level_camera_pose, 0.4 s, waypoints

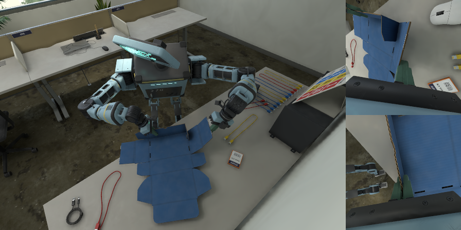R -133 853 619, 47 88 4, 10 -1 -99, 3. L 172 756 554, -48 88 -6, 87 48 11, 0. Base. Camera 912, -3 74 67, 100 4 0
R467713405547588504510499401003 L543689389452588494587548511000 B500500500

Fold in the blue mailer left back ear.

R467713405548588504511499401000 L547694369458591494590543511000
